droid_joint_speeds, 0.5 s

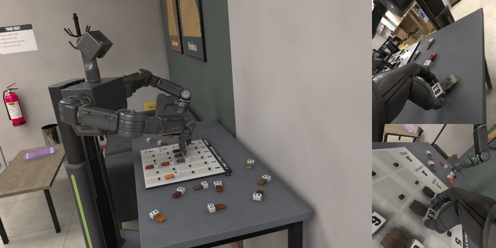R joints 83 15 -104 85 119 -53 -64, 432 71 21, 0 0 -100, -49 87 0, 22, tips 13 20 104, 21 54 105, 6 55 105, -9 36 47, -18 35 43. L joints 78 100 -106 96 125 -77 -120, 264 475 6, 0 0 -100, 21 98 0, 34, tips 12 -15 105, 20 -62 106, 5 -62 105, -8 -34 55, -18 -33 50. Torso joints 736. Base. Camera 930 -1168 602, -34 89 -31, 94 32 -11

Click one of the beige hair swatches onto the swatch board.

[-0.10, -0.03, 0.00, -0.10, -0.03, 0.01, -0.07, 0.91, 0.000, 0.000, 0.000, 0.000, 0.000, 0.000, 0.000, 0.000, 0.000, 0.000, 0.000, 0.000, 0.000, 0.000, 0.000, 0.00, -0.02, 0.00, -0.02, 0.01, 0.00, 0.00, 0.87, 0.000, -0.010, 0.000, 0.000, 0.015, 0.000, -0.001, 0.010, 0.000, 0.000, 0.000, 0.000, 0.000, 0.000, 0.000, -0.001, 0.000, 0.000, 0.000]
